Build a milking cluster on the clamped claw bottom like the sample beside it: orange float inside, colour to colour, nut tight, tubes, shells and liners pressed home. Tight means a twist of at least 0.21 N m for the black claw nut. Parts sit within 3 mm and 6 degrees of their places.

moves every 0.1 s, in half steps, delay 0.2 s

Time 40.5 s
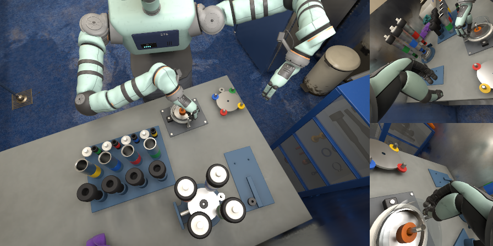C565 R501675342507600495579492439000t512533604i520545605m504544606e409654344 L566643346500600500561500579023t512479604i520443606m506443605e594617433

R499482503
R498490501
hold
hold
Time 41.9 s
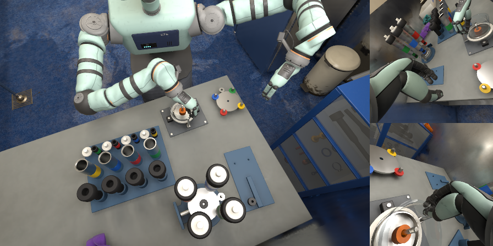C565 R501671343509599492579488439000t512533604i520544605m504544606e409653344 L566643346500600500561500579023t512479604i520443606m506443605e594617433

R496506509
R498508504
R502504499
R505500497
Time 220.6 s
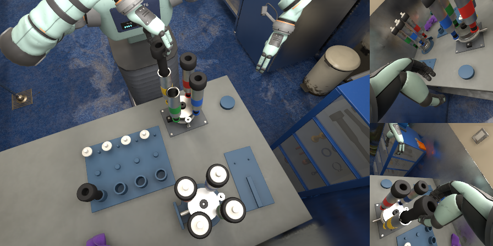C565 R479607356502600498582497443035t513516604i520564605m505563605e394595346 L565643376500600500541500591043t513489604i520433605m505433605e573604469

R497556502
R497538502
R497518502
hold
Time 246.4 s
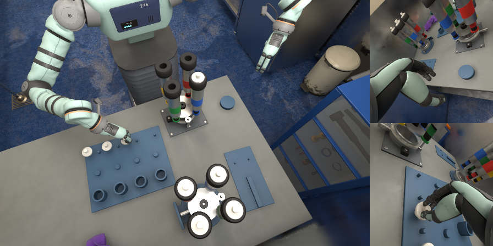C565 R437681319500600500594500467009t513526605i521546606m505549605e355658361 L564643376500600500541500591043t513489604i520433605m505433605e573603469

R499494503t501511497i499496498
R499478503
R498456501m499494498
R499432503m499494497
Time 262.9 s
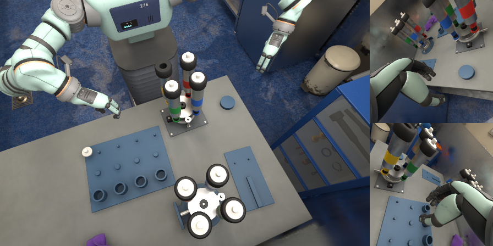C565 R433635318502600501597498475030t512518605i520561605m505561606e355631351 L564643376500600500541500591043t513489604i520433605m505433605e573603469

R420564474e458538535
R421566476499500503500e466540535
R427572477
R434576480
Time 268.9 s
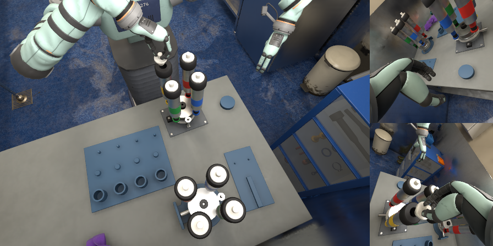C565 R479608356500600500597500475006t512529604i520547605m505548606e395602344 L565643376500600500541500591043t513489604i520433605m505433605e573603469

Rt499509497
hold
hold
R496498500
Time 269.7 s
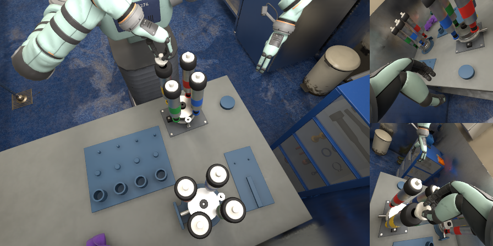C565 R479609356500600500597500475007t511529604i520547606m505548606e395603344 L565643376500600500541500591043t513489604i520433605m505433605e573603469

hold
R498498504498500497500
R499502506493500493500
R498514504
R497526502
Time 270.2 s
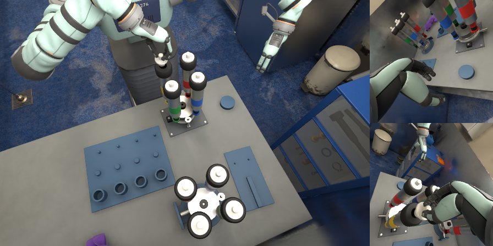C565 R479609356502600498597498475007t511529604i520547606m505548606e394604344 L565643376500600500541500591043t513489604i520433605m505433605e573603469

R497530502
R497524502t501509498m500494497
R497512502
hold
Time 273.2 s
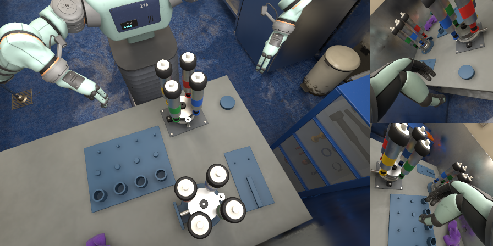C565 R433623327500600500591500459030t513518605i520560605m506561605e352618353 L564643376500600500541500591043t513489604i520433605m505433605e573604469

hold
hold
hold
hold
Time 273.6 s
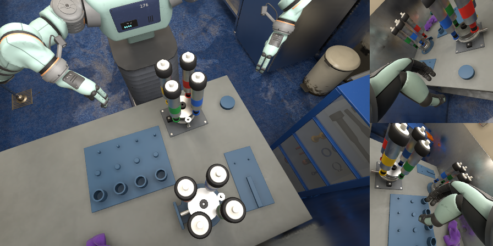C565 R433623327500600500591500459030t513518605i520560605m506561605e352618353 L564643376500600500541500591043t513489604i520433605m505433605e573603469

hold
hold
hold
hold
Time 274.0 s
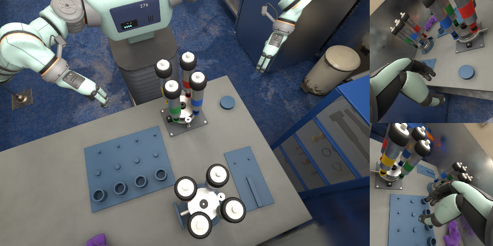C565 R433623327500600500591500459030t513518605i520560605m506561605e352618353 L564643376500600500541500591043t513489604i520433605m505433605e573603469

done
